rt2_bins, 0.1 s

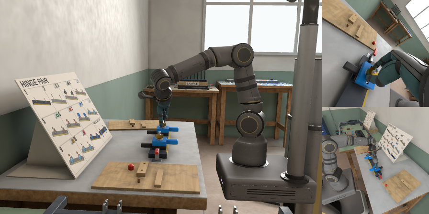R 406 -28 62, 1 -1 -100, -17 -99 1, 11, tips 14 23 104, 13 55 106, 5 37 52. Base. Camera 334 1143 327, 7 -98 -17, -100 -7 2

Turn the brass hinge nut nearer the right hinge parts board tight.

0 128 128 128 128 128 128 255 128 124 129 128 133 129 128 128 128 128 128 128
